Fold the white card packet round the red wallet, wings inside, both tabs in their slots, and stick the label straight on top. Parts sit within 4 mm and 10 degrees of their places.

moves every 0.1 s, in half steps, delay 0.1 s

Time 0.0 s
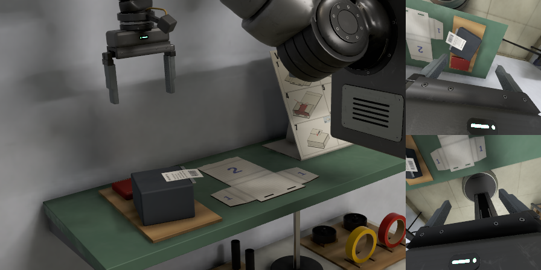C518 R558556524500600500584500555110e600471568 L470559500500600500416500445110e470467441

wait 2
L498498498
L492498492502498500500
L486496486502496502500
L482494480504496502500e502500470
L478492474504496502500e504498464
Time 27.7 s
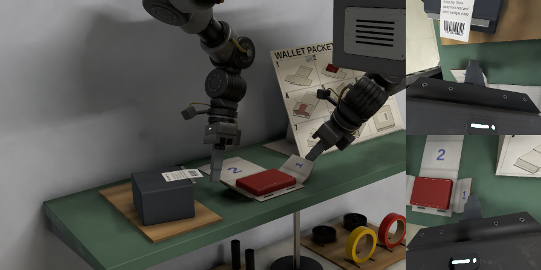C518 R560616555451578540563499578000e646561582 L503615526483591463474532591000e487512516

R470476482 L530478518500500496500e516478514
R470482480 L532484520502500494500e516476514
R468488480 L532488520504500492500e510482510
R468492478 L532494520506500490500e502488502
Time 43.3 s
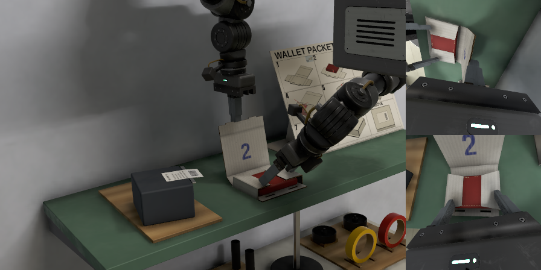C518 R538618535452572550572499570090e613564566 L518594560503600495446505584000e487499517

L520522468486500490500
L508552488488500492500
L498572502
L498574504
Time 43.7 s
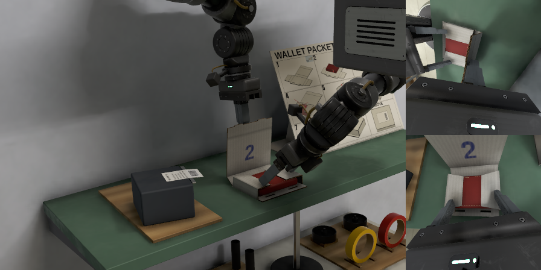C518 R538618535452572550572499570090e613564566 L522601554509598485446517583000e488505517

L504552496
L508522486
L514502478
L516502474
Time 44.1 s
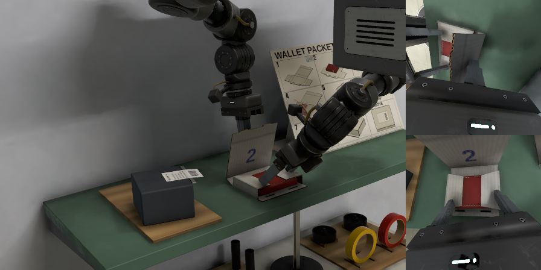C518 R538618535452572550572499569090e613564566 L523607552509598485446517583000e489509517

L518504472
L516504474
L510504484
L504502494
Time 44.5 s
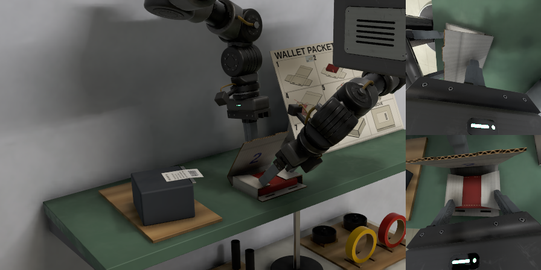C518 R538618535452572550572499569090e613564566 L527607547509599486446517583000e487510516

hold
hold
hold
R502516500506498510500 L504504492
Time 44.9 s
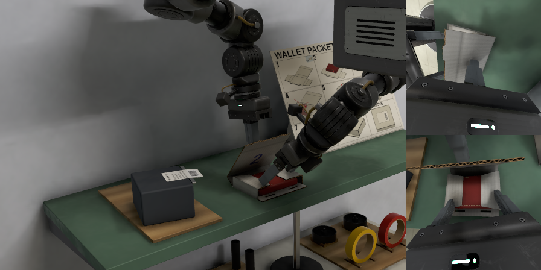C518 R538618535452572550572499569090e613564566 L527607546509599486446517583000e487511515

R502516498516496518500 L510506484e496502496
R504516500520496524500 L512508478e494500494
R504514502520498522500 L512506478
R502516504512500514500 L512504480
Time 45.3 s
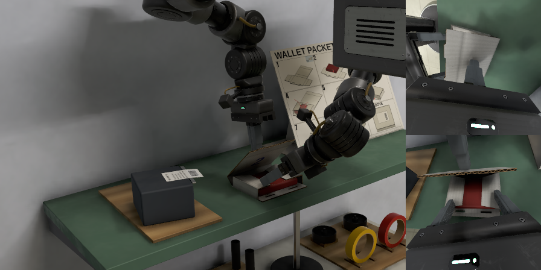C518 R539618535442556559571499571090e597551566 L529608543509599486446517583000e486511515

R500516504 L514504484
R500516506496500500500 L512502486
R502514504 L510504488
R502500502
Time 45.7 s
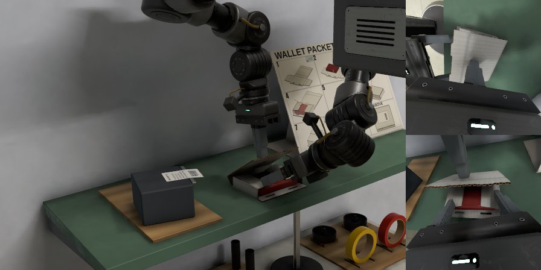C518 R539618535440552561571499571090e594550565 L531609540509599486446517583000e485512514

R504486496496500500500
R518482474498500502500e502508496
R536488446498500500460e504526480
R544498430492500494460e518542476
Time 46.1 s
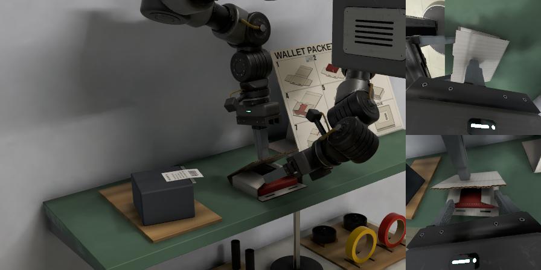C518 R541615532440553560571500571091e594550565 L532609539509598485446517583000e485512514

R542502432486500486460
R530506454482500482500
R516506476480500482500
R504502494486500488500
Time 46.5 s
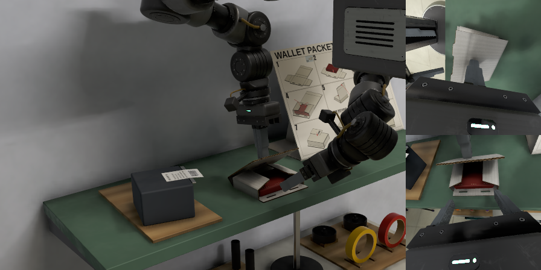C518 R548616521446564555571500571088e600559562 L532609539509599486446517583000e485512514

R502500498494500494460
R500500500500500500460
R500500500500500500460
R498500500500500500460
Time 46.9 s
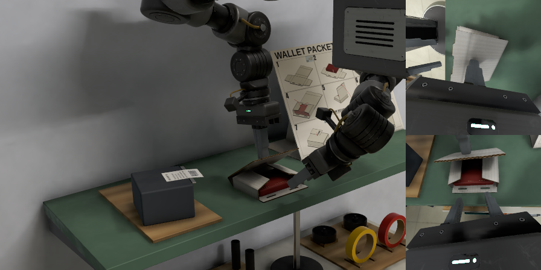C518 R549616520448568552571500571042e605562562 L532609539509598485446517583000e485512514

R500502500500500500465
hold
hold
hold
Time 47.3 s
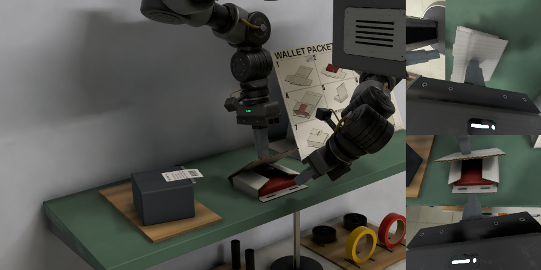C518 R549616520448568552571500571000e605562562 L532609539509598485446517583000e485512514

R486512508508498510500
R472526520516496518500
R460532534520494520500
R462532538514496514500 L500502500500500500520
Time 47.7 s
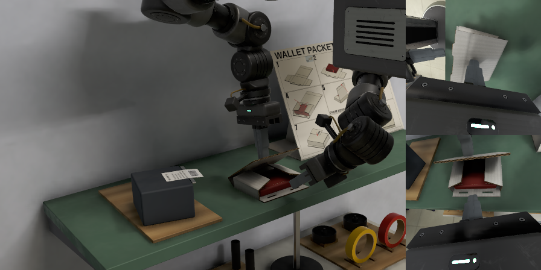C518 R544620523441558556569500572000e596556561 L532609539509598485446517583000e485512514

R474528530508498508500
R490524514 L500504500502500500540
R500514502 L500512498508500504540
L502522496512502508540
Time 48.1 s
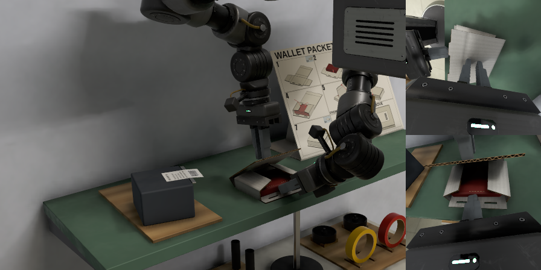C518 R541623527438553558569500573000e593553559 L532609539509599486446516583020e485512514

L500528498516502510536
L496528504516500510540
L494522510514500510530
L492518512510500508530
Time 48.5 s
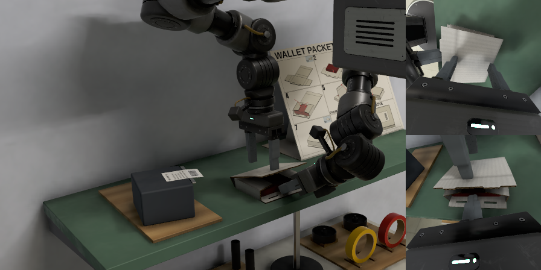C518 R541623527438553558569500573000e592553559 L531613540503600497446504584078e485515513

L494522508
L494524506
L492526512496500496500
L488532516488500492500
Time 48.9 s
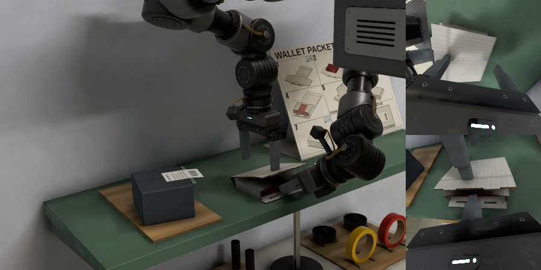C518 R541623527438553558569500573000e592553559 L530614543503600496447505584101e486515514

L488536516480498488497
R498510504 L492536516478498488500
L496532510486498490500
L500524502494498496483
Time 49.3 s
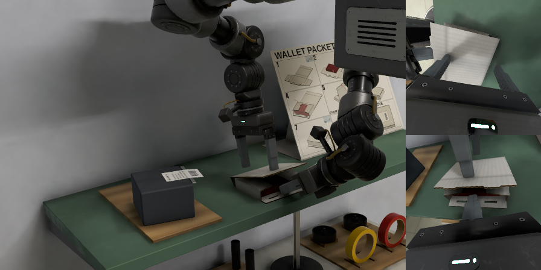C518 R541623527438553558569500573000e592553559 L530617543514597478448526582100e489518516

L504518494502498502500
L502518494506500506493
L506516488510500506500e488502492
L508516488514500508500
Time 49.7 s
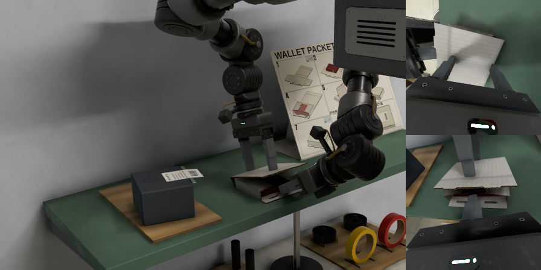C518 R541623527438553558569500573000e592553559 L531617542516596475449530581079e491519516

L510516484516500510500
L510516484514500510500
L510520484512500508500
L510526486508500506503
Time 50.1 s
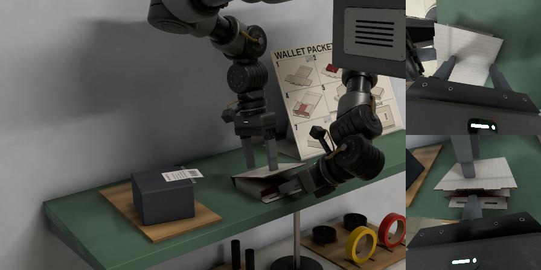C518 R541623527438553558569500573000e592553559 L531616541511598482447521582077e488517515

L508532488
R502508502 L506538490504500502500
R502502502 L506538490
R504494496498498496500 L506538490
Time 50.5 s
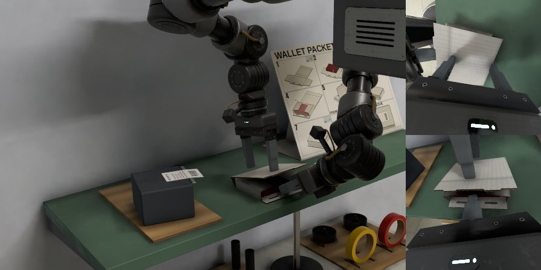C518 R541623527438553558569500573000e592553559 L531616541511598483447520583079e488517515

R516490472494494492500
R530488450488490488500
R530484450486486484500
R518478470488486484500
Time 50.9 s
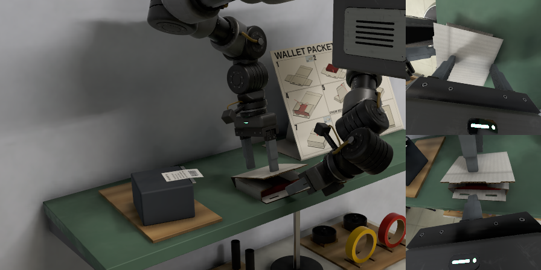C518 R545622521439560552565500576000e594555560 L531616541512598482447521582080e488517515

R508474484490488486500 L504536492
R504474488490488486500
R502476488490482484500
R500480492488478484500
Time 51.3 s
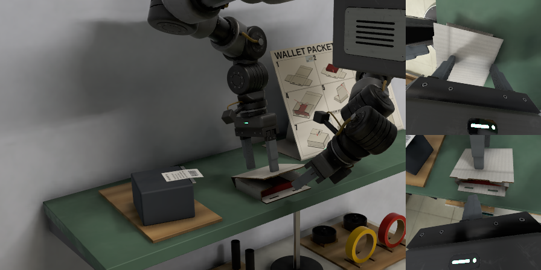C518 R547616516442571540556499583000e606560565 L531617541512598482447522582080e488518515

R500482494488474484500
R500484498490476484500
R500488500494484490500
hold
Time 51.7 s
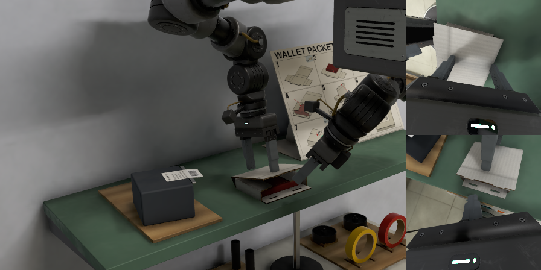C518 R547613516445579527544500590000e620569565 L531617541512598482447522582080e488518515

hold
hold
hold
hold
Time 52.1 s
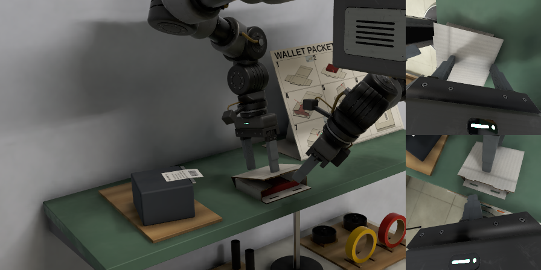C518 R547612515444579526543500590000e623571564 L531617541512598482447522582080e488518515

R498504508502508502500 L502526496502500502500
R496508512504518504500 L500520498494498498500
R494510516504524506500 L498514502488498494500
R496510516502526506500 L498510504486498490500
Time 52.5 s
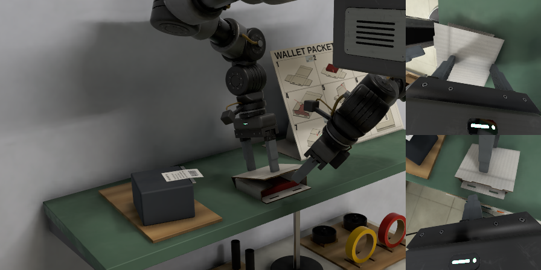C518 R546614517445577533551500586000e617568565 L531617541515596476448528581080e490518516

R496510518504526504500 L496510506482498488500
R496510516504526504500 L496510506482500488500
R496510516504526504500 L496510504482500490500
R498508514502524504500 L496510504486500492500
